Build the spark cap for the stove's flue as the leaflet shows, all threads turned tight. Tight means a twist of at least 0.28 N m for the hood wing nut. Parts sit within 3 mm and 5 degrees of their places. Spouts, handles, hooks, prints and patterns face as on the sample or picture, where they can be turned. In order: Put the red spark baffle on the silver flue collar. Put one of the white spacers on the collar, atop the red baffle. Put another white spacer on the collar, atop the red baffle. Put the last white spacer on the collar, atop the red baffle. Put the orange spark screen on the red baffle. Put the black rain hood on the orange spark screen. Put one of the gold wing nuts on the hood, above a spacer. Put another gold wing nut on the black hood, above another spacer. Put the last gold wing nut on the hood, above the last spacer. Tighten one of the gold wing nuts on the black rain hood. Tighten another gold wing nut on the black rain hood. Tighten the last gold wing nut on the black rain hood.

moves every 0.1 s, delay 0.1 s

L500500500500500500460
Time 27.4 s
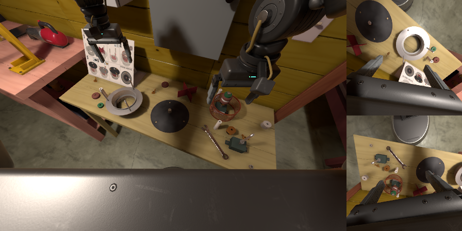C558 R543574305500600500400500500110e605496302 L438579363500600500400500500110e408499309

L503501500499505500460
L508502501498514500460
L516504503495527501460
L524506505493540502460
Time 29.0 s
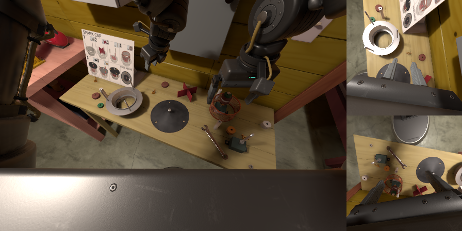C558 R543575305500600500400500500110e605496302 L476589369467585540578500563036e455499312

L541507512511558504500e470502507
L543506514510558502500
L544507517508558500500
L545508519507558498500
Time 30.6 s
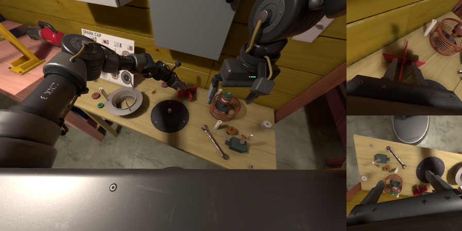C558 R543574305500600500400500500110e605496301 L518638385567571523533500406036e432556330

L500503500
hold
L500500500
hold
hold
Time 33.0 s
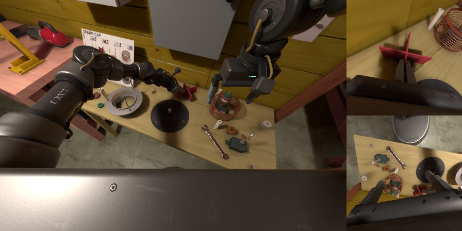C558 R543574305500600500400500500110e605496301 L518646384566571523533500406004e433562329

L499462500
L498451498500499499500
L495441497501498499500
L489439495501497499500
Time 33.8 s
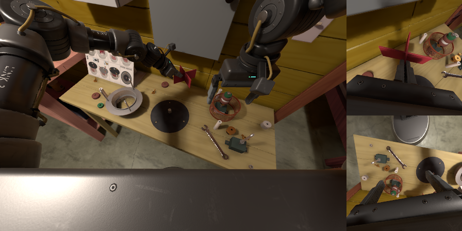C558 R543575305500600500400500500110e605496302 L507608380564570531543501410004e415532326

L446483479501487498500
L442488479500487498500e445488476
L440492479500486499500e447489473
L440491481500487499500e451490471
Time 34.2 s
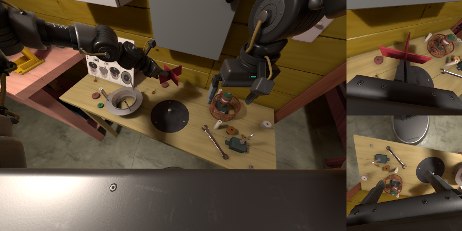C558 R543574305500600500400500500110e605496301 L485602372559568543559500419004e394526317

L440492481500487500500e452494469
L438492483499488501500e450503466
L437493484499487501500
L436492485499487501500
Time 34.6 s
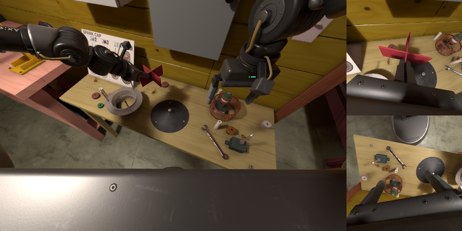C558 R543574305500600500400500500110e605496302 L461600365550569552572500430004e375526303

L436492485499486501500
L437493486499486500500e459511456
L439498487499486500500e463517457
L442505489500486500500e469517460
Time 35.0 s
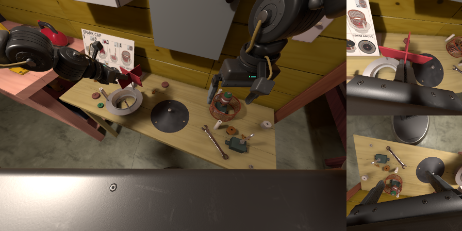C558 R543574305500600500400500500110e605496302 L437597359539570559584500445004e359529287

L454519491500488500500e477519470
L467531494500492500500e484524481
L482540496500495500500e490531492
L492542498e495531499
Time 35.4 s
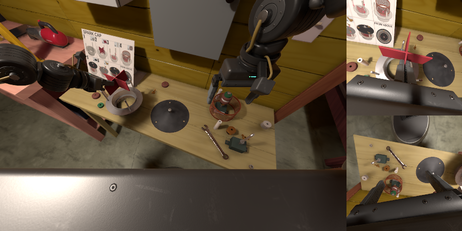C558 R543574305500600500400500500110e605496302 L423608356531571563590500456004e352538278

L498541499
L499539499
L500532499
L500524499
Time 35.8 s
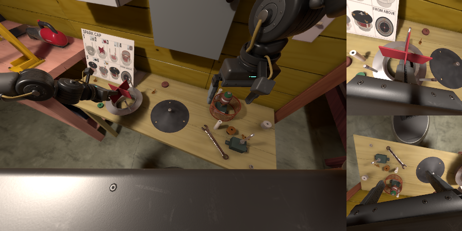C558 R543574305500600500400500500110e605496301 L422623356531571564590500457004e352548280

L500514500
L500506500
hold
hold
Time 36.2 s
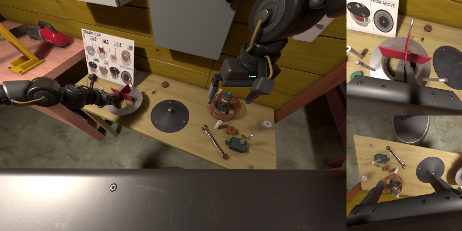C558 R543574305500600500400500500110e605496302 L422627356531571564590500457004e352550281

hold
hold
hold
L501498499
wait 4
L499501499
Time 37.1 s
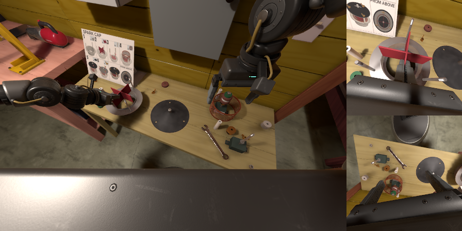C558 R543574305500600500400500500110e605496302 L422627356531571564590500456004e352550281

L499503498
L499504498
L499504499
L500505499
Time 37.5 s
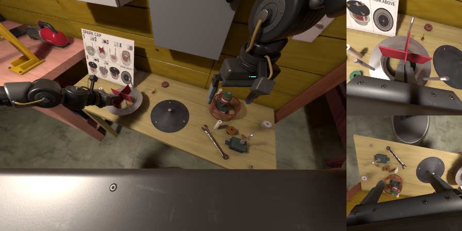C558 R543574305500600500400500500110e605496302 L422629356531571564590500457004e352551280

L500506499
L501505500
L500505500
L500505500
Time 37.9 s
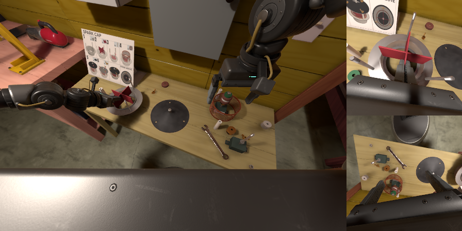C558 R543574305500600500400500500110e605496302 L422632356531571564590500457004e352552281

L500505499
L500504499
L500504499
L500505500
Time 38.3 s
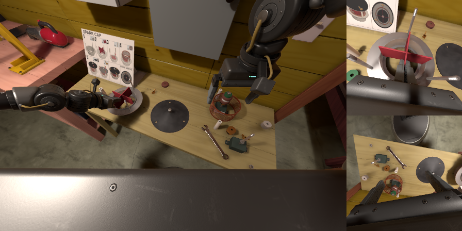C558 R543574305500600500400500500110e605496302 L422634356531571564590500457004e353554281

L501505500
L501505500
L500505499
L500505499
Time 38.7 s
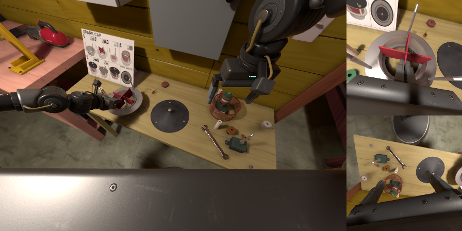C558 R543574305500600500400500500110e605496301 L422636356531571564590500456004e353555282

L500505500500500500512
hold
hold
hold
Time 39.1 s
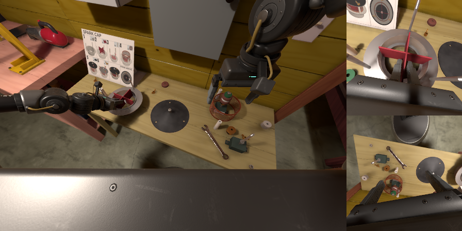C558 R543574305500600500400500500110e605496302 L422638356531571564590500456016e353556282

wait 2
L500500499
L500499499
L500492500
L500482500500500500534
L499467502
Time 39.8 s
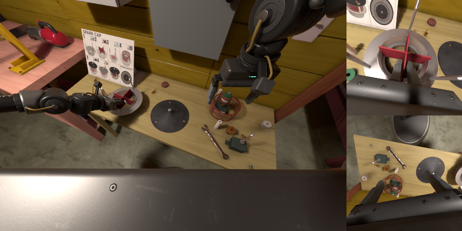C558 R543574305500600500400500500110e605496302 L422636356531571564590500456016e353554281

L498458503498499501500
L494456511495496503500
L489462518491493504500
L480474528485488506500
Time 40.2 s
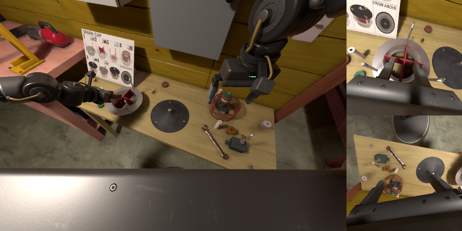C558 R543574305500600500400500500110e605496302 L420621358528574562591500459050e353544283

L469486534480483507500e532462539
L456496534474477507500
L446502529470473506500
L445505523470472504500
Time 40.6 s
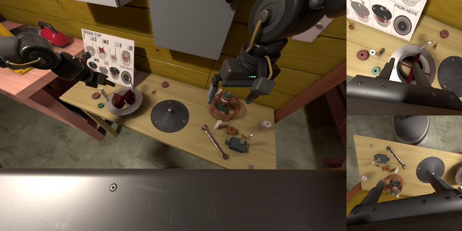C558 R543574305500600500400500500110e605496302 L406616370508590542598499483050e366532298

L451507519473474502500
L462510517478478500500e552504543
L472515515483482499500
L482525512489488499500
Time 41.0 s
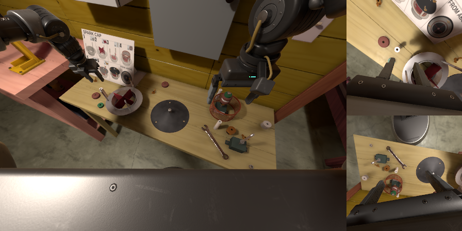C558 R543574305500600500400500500110e605496302 L389619378499600509599499516050e385534314

L488536508493492499500
L493536504496496500500
L496528502
L499516500
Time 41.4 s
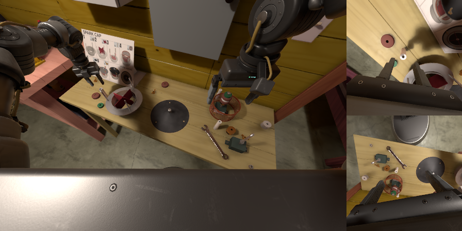C558 R543575305500600500400500500110e605496302 L384631380500600500597500526050e395545321

L500507500
hold
hold
hold
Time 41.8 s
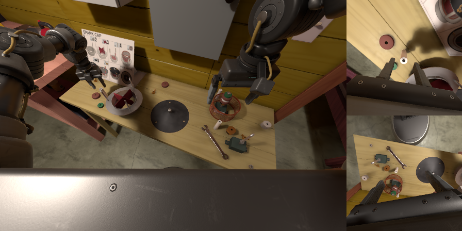C558 R543575305500600500400500500110e605496302 L384634381500600500597500526050e395547321

hold
L499506500
L499513500
L499519499e503518501
L499520500e504519502
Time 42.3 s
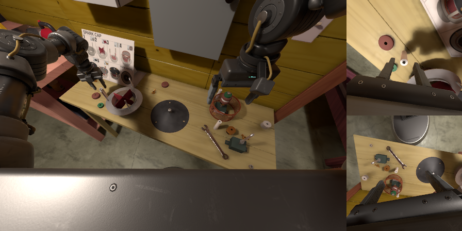C558 R543574305500600500400500500110e605496302 L384639381500600500597500526050e396550322

L499516500e504515501
L500509500e503509501
L500504500
hold
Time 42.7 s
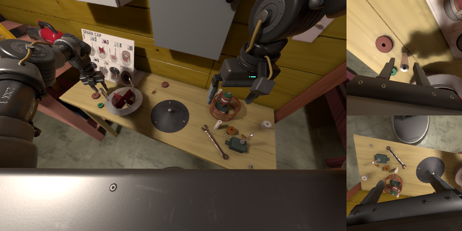C558 R543574305500600500400500500110e605496302 L383643381500600500597500526050e397555322

hold
L500500500500500500467
hold
hold
hold
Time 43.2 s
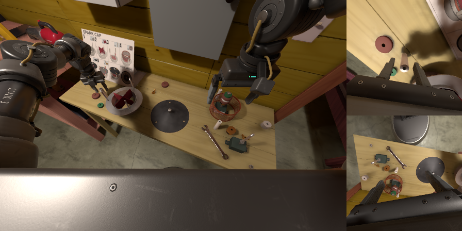C558 R543574305500600500400500500110e605496302 L383643381500600500597500526038e398555322

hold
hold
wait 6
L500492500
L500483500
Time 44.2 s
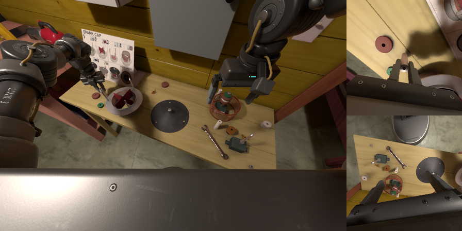C558 R543574305500600500400500500110e605496302 L383643381500600500597500526020e397555322

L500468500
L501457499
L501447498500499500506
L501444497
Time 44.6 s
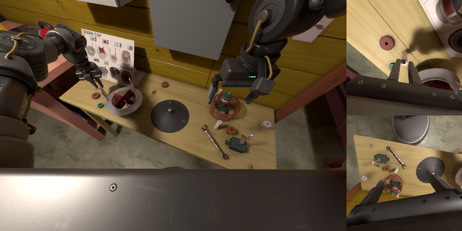C558 R543574305500600500400500500110e605496302 L384630381500600500597500526017e395544321

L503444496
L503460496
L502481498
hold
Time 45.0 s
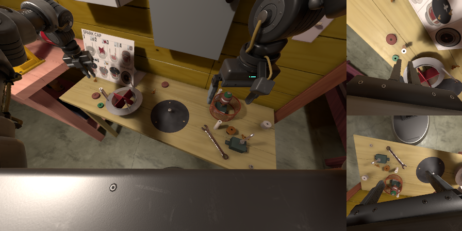C558 R543574305500600500400500500110e605496302 L384611380500600500596500526017e394534319

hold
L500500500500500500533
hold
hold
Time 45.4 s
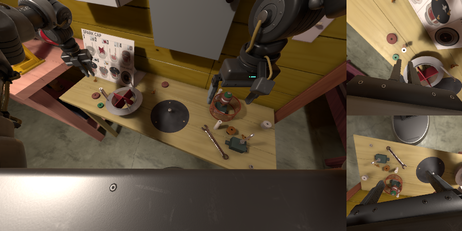C558 R543574305500600500400500500110e605496302 L384611380500600500596500526017e395533319

hold
hold
hold
hold
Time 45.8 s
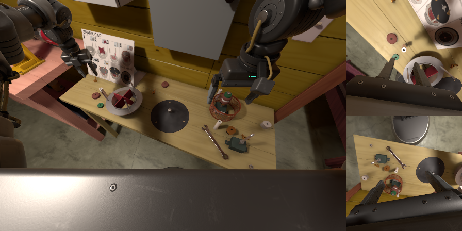C558 R543574305500600500400500500110e605496302 L384611380500600500596500526050e394533319

L500500500
hold
hold
L499508501
L498516501
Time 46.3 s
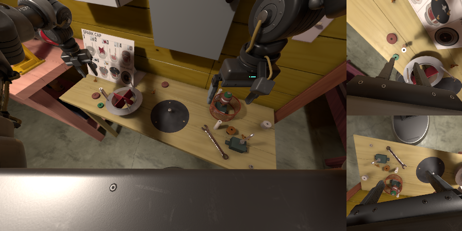C558 R543574305500600500400500500110e605496302 L384612380500600500596500526050e395534319

L497525502
L496530503
L498536502
L499538501
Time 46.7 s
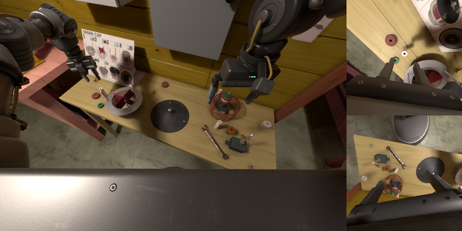C558 R543574305500600500400500500110e605496302 L383624380500600500596500526050e395542321

L500533500
L500524500
L500513500
L500506500
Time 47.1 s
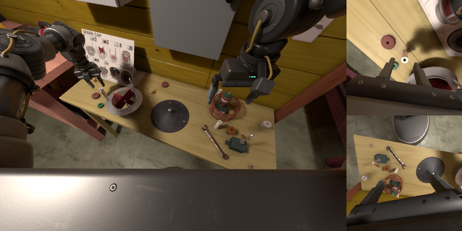C558 R543574305500600500400500500110e605496302 L383634381500600500596500526050e396549321

hold
hold
L500506500
L500513501
L500519501
